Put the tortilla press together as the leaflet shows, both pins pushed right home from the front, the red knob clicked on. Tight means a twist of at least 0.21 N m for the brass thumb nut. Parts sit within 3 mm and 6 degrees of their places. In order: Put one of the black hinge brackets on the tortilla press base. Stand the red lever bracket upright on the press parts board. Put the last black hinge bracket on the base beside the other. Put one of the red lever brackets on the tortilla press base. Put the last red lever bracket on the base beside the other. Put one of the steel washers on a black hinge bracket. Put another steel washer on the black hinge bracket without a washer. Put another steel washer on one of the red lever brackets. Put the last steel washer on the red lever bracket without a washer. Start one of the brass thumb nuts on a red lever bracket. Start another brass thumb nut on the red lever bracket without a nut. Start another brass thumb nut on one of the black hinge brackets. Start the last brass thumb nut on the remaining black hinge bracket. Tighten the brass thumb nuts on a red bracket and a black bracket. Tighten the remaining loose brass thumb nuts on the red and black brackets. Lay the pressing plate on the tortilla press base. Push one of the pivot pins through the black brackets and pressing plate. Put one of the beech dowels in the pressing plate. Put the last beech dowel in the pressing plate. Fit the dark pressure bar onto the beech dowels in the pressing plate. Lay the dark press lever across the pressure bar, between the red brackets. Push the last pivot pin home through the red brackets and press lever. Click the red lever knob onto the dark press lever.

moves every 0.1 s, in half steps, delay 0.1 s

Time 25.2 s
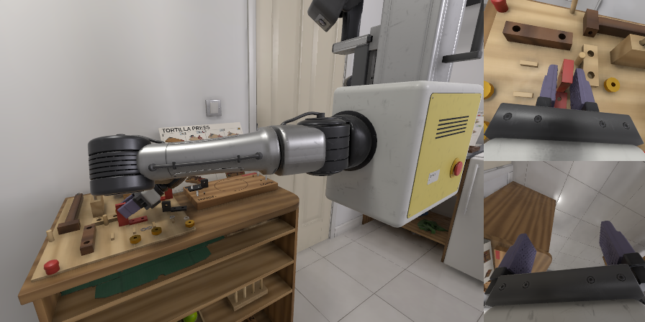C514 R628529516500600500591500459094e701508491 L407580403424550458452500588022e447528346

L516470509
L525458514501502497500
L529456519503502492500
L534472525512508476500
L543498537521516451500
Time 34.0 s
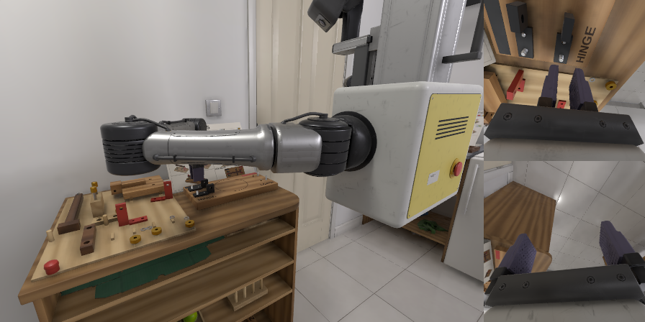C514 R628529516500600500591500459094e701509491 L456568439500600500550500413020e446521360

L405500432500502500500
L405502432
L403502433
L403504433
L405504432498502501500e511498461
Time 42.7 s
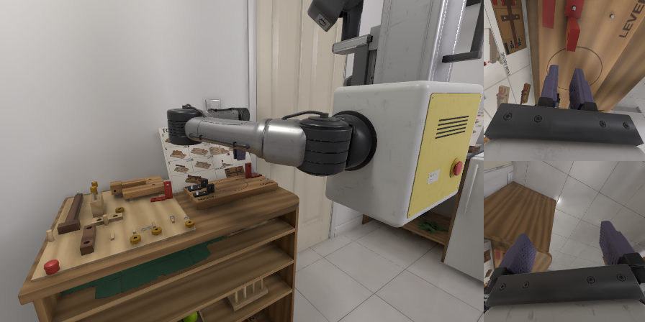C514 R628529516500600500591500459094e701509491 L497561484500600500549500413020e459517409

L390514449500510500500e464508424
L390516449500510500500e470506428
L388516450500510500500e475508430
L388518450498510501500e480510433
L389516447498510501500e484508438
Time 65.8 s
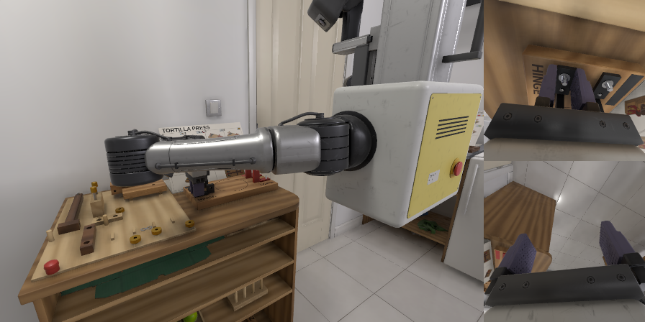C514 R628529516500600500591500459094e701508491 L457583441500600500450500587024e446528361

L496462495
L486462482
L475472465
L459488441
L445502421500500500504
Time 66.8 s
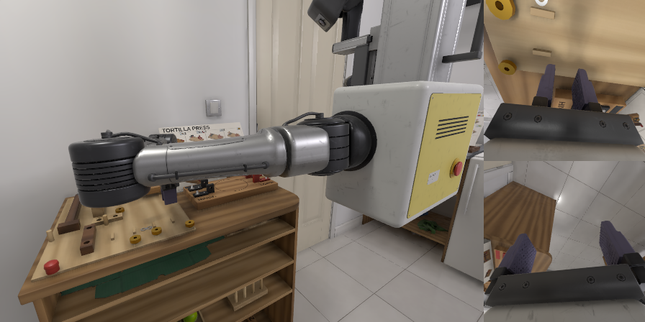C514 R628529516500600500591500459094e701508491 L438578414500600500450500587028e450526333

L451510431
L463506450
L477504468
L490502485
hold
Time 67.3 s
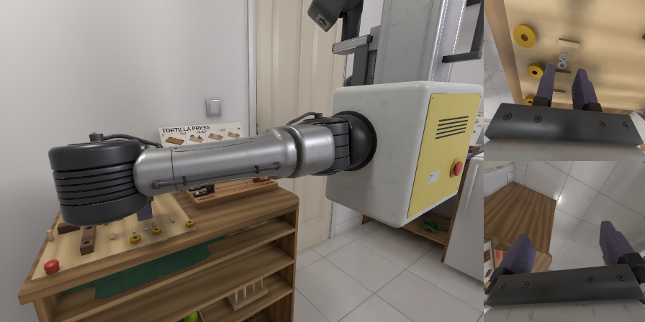C514 R628529515500600500591500459094e701508491 L427581398500600500449500586028e455524321

L500500500
hold
L500502500
L501518502
L501534502
L501536502
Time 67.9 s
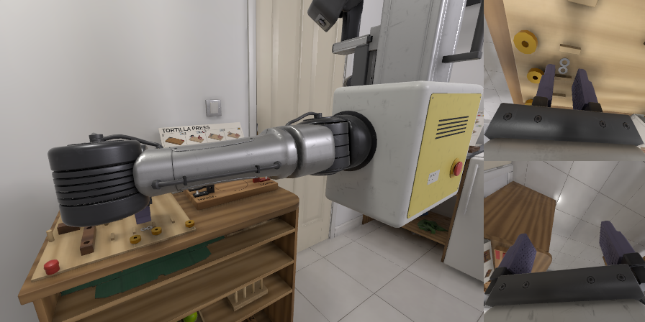C514 R628529516500600500591500459094e701508491 L426584397500600500449500586028e455525321

L500532500
L500526500
L500520500
L500512500
hold
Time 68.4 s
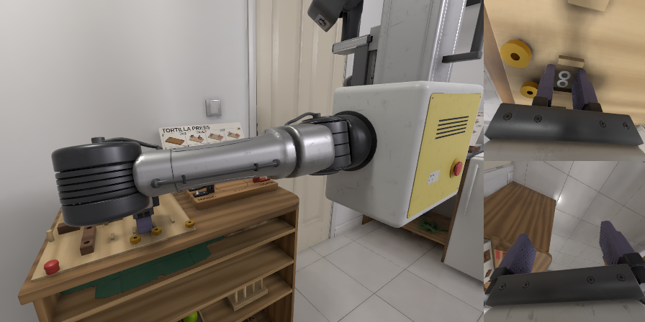C514 R628529516500600500591500459094e701508491 L426591397500600500449500586027e454526322

L500502500500500500497
hold
hold
hold
L502502499500500500497
hold
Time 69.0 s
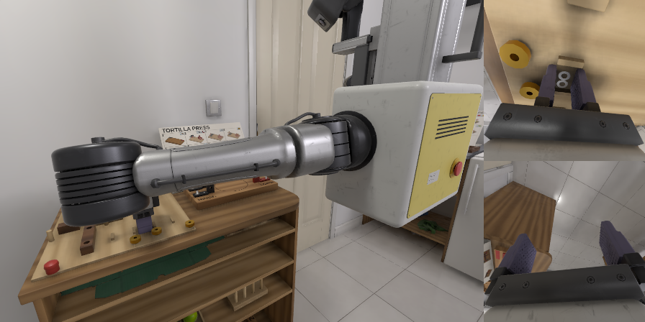C514 R628529516500600500591500459094e701508491 L426591397500600500449500586022e454526322

L500502500500500500497
hold
L500502500500500500497
hold
L500502500500500500497
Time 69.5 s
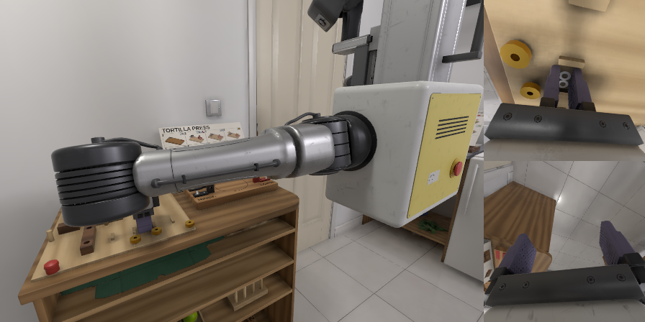C514 R628529516500600500591500459094e701508491 L426591397500600500449500586015e454526322

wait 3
L494500511
L487498522
L482498535
L479498539
L480500536e485500538
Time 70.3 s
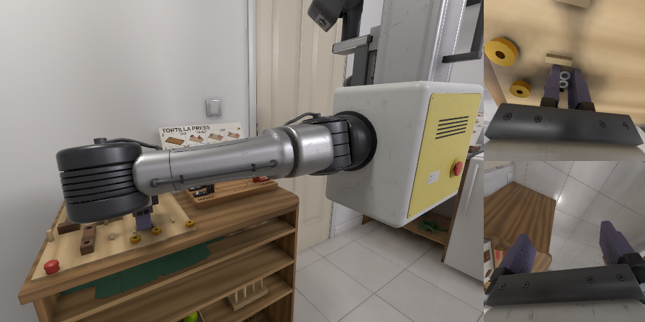C514 R628529516500600500591500459094e701508491 L424591401500600500449500586015e453527326

L484500530e488498535
L490500519e493498520
L498502505500500500509
hold
hold
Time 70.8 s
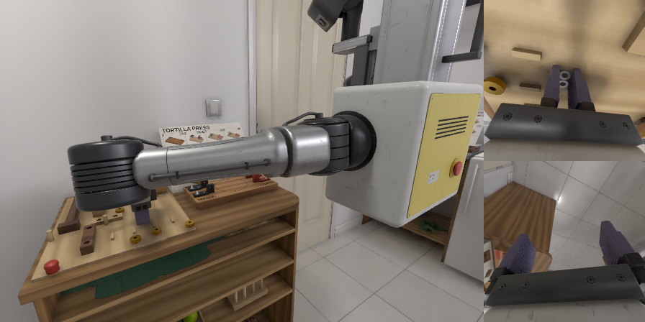C514 R628529516500600500591500459094e701508491 L420591407500600500449500586015e450527333

hold
hold
hold
L500498500
L509486505
L517474510
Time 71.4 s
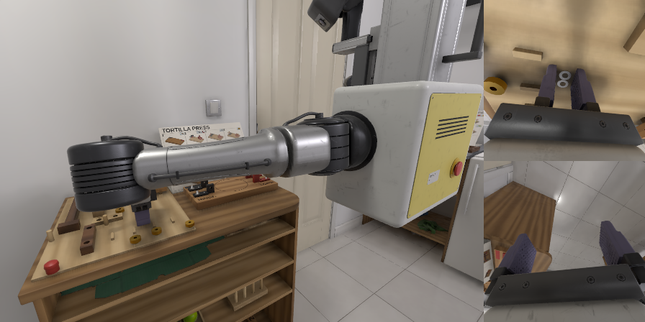C514 R628529516500600500591500459094e701508491 L421591407500600500449500586024e450527333

L525474514
L527482515
L517490510
L506496504
hold
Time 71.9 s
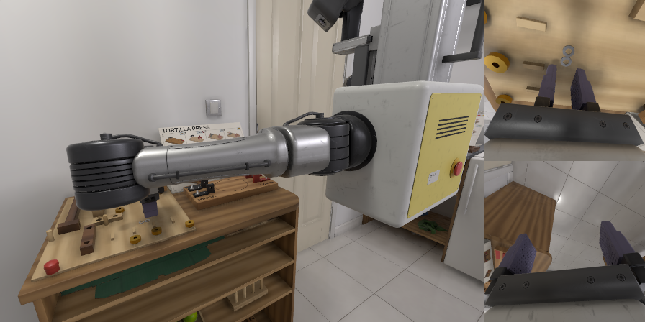C514 R628529516500600500591500459094e701508491 L426586410500600500449500586024e450526333

hold
L500514500
L500524500
L502526499
L500522500
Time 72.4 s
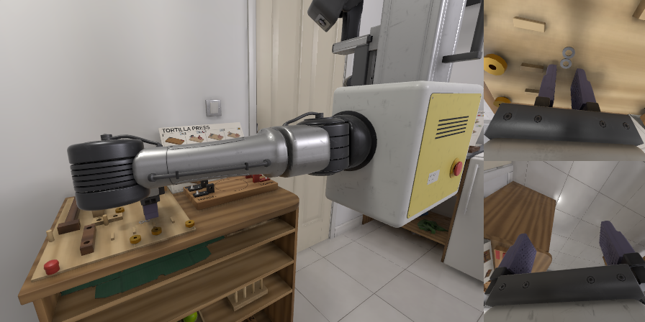C514 R628529516500600500591500459094e701508491 L426587410500600500449500586024e450526334

L500514500
hold
hold
L500502500500500500497
hold
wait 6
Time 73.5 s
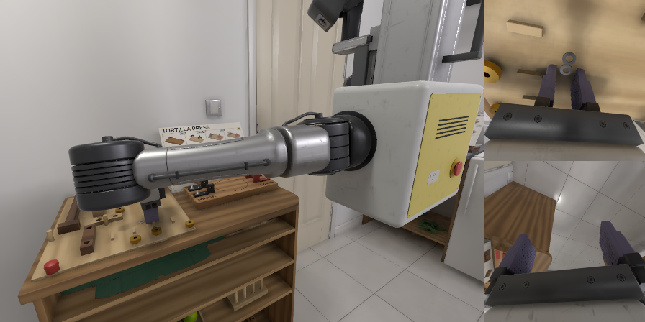C514 R628529516500600500591500459094e701508491 L426591410500600500449500586024e450527334

hold
L500502500500500500497
hold
L502502499500500500497
hold
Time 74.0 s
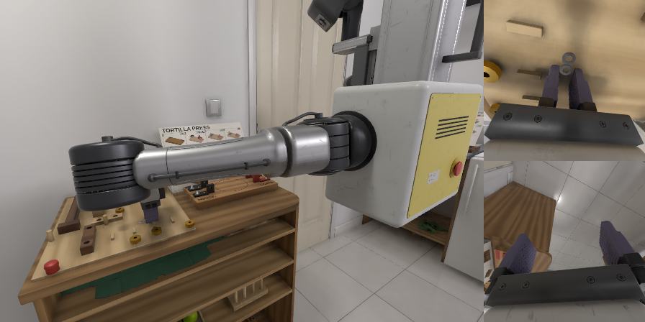C514 R628529516500600500591500459094e701508491 L426591410500600500449500586015e450527334

L500502500500500500497
hold
hold
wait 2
L503482503500500500493
L509462507500500500493
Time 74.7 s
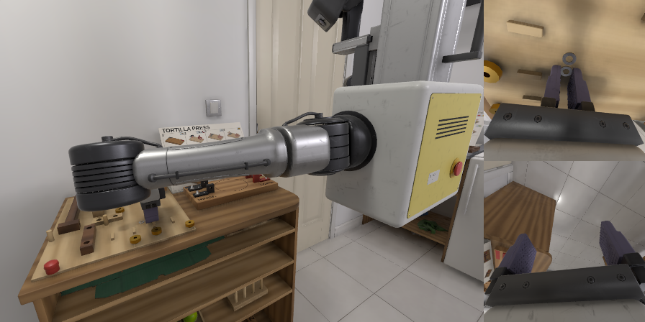C514 R628529516500600500591500459094e701508491 L426591410500600500449500586014e450527334

L524454523500500500493
L541456540498498501500
L561456558500496500500
L576458569500496500500
L582460573500494500500e486488563
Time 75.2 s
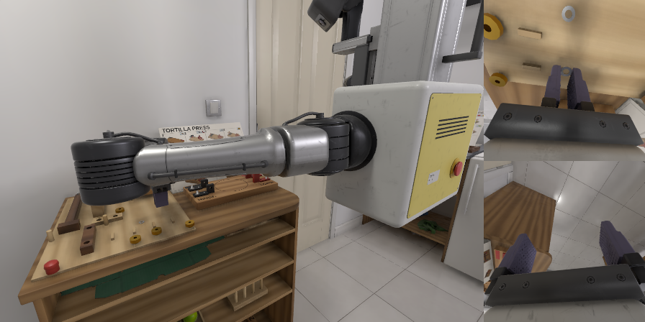C514 R628529516500600500591500459094e701508491 L435580419500600500448500586014e449526338

L583464575500494500500
L581466575499494498500
L584470577499492498500
L584470577500492500500
L586474576502492499500e506486592
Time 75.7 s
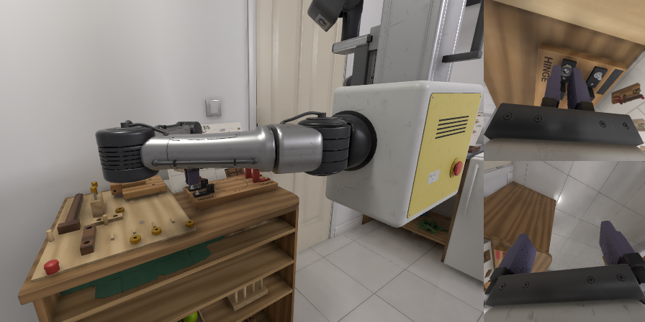C514 R628529516500600500591500459094e701508491 L457570439500600499443500582014e446524358

L583476575502492499500e510484597
Re500500500 L583478575500492500500e517486597
L586480578500492500500e522488601
L586482578500492500500e528492599
L586482576502492499500e538486601
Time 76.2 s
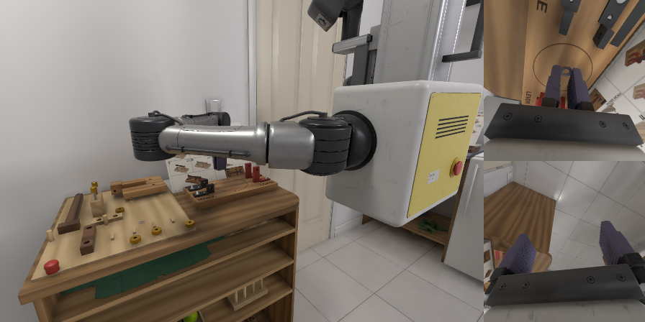C514 R628529516500600500591500459094e701508491 L478564458499600500437500578014e449520385

L586488578502492499500
L585494578500494500500
L586500578500494500500
L585508574502494499500
L582516571502494499500e561502579
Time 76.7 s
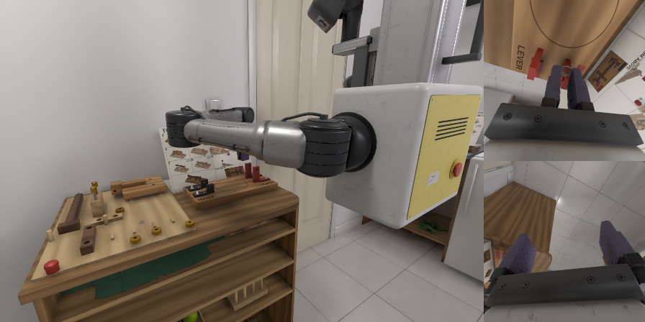C514 R627529516500600500591500459094e701509491 L503561482499600499432500573014e461518413

L567530560
L551540547
L531550529
L514554514
L504548505
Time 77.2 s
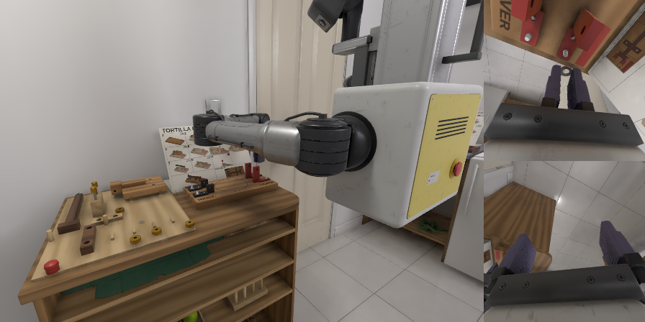C514 R628529516500600500591500459094e701509491 L520569497500600500430500571014e474522429

L500536500
L500520500
hold
hold
hold
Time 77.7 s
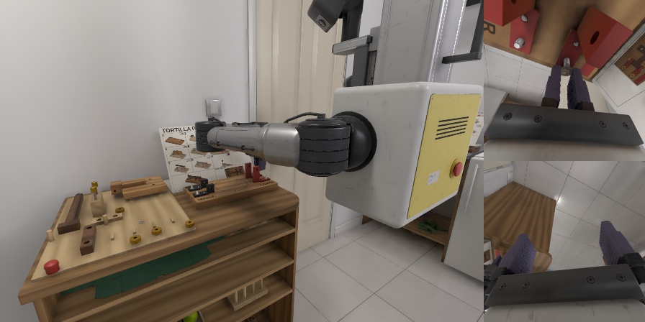C514 R628529516500600500591500459094e701509491 L520577497500600500430500571014e475527429

hold
L497508499500498500500
L496516500
L497516499
L500512500
hold
L500502500
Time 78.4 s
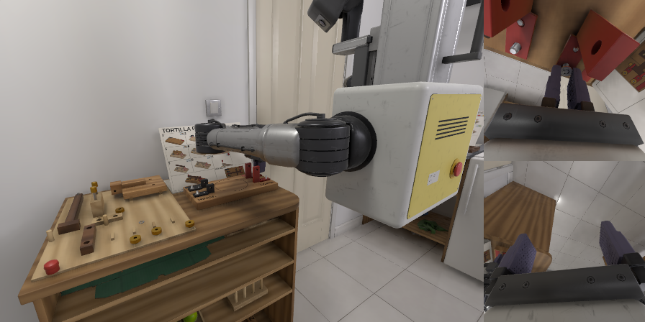C514 R628529516500600500591500459094e701509491 L520580497500600500429500570014e475529429

hold
hold
L500510500
L500516500
L500512500
L500504500500500500510
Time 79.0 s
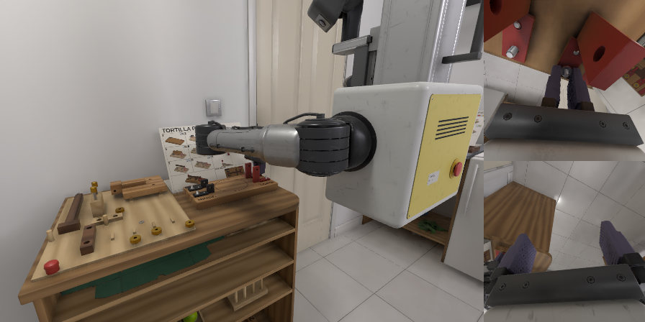C514 R628529516500600500591500459094e701509491 L520583497500600500429500570014e475530429

hold
hold
hold
hold
hold
L502496499
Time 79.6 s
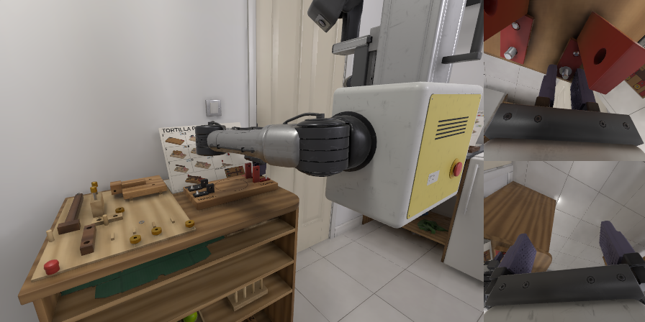C514 R627529516500600500591500459094e701509491 L519583497500600500429500570024e475530429

L502476499
L498450501e498466501
L490434502
L478430500
L464438491
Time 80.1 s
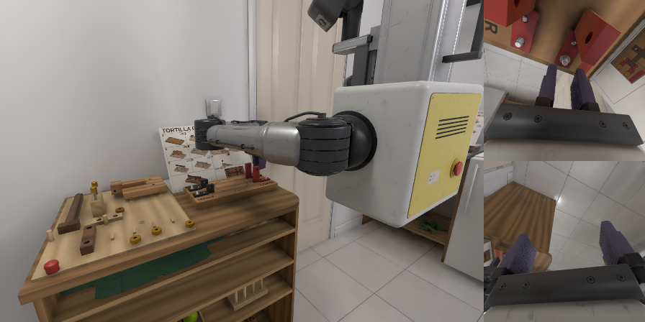C514 R628529516500600500591500459094e701508491 L519574497500600500429500570024e474524429

L446446478500500500504
L424460461
L408472446e442482428
L404484437
L403494433
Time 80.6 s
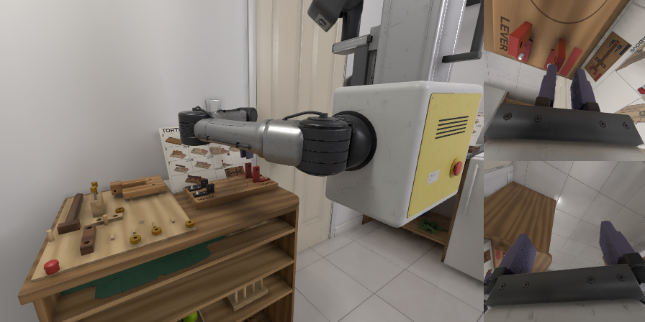C514 R628529516500600500591500459094e701508491 L502561489500600500429500570024e464518417

L404504430
L408508429
L407512427e461502406
L408516424497498499500
L410518424
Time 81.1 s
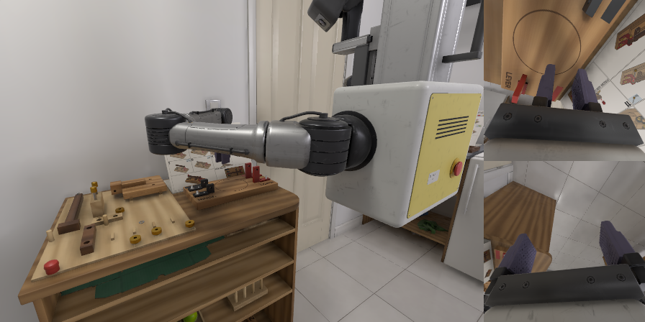C514 R628529516500600500591500459094e701509491 L477562470500600501429499570028e451519392

L412520423
L414522422
L415524420e489506412
L417526419e493506412
L418526418e499506415
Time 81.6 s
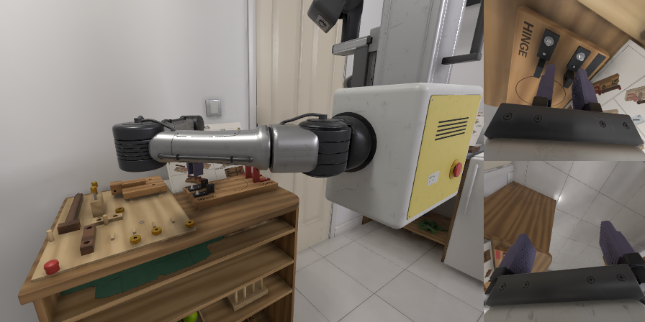C514 R628529516500600500591500459094e701509491 L453567448501600500428501570028e446522366

L420530417
L424528416
L425530413
L429530412
L439528416
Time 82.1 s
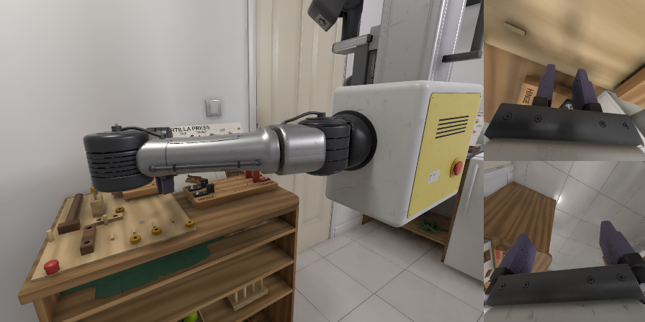C514 R628529516500600500591500459094e701508491 L434574427501600500428501570028e447525345

L450524427
L464518447
L478512466
L492506484
L498502494
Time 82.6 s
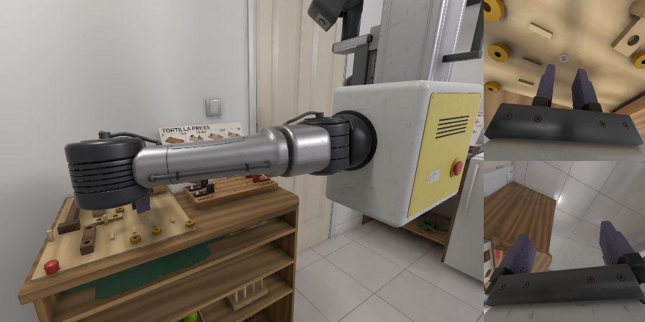C514 R628529515500600500591500459094e701508491 L420581407500600500428501570028e450525332

hold
hold
L500518500
L500534500501498502500
L500538500
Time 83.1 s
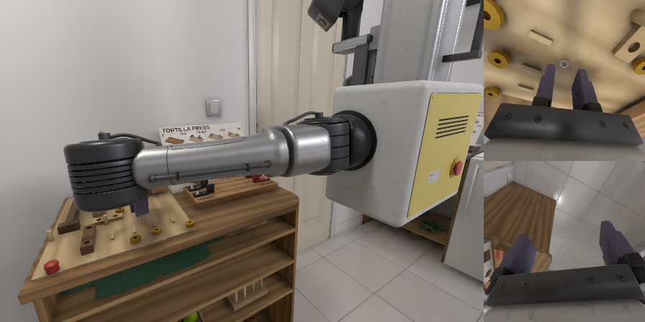C514 R628529516500600500591500459094e701508491 L419582407500600500428500570028e450526332

L500532500500500500500
L500526500
L500520500
L500512500
hold
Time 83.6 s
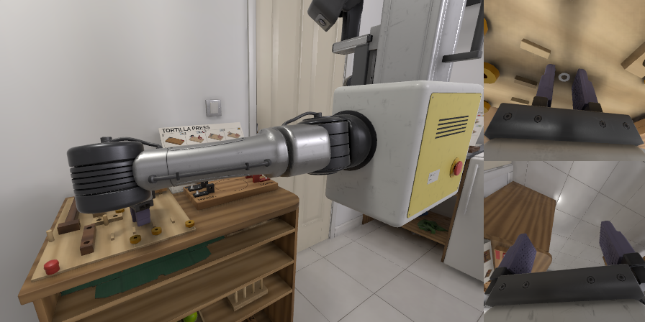C514 R628529516500600500591500459094e701508491 L420591407500600500428500569028e450527333

hold
L500502500500500500497
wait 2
L500502500500500500497
hold
L500502500500500500497
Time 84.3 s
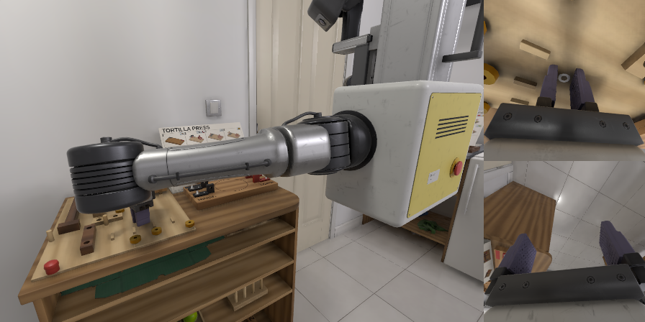C514 R628529516500600500591500459094e701508491 L420591407500600500428500569022e450527333

hold
L500502500500500500497
hold
L500502500500500500497
hold
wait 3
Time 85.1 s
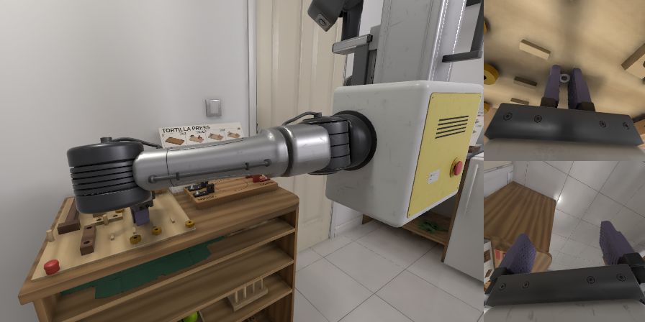C514 R628529516500600500591500459094e701508491 L419591407500600500428500569015e450527333

L503482503500500500492
L511462506500500500492
L532454522500500500493
L557456540
L578460555e489490528
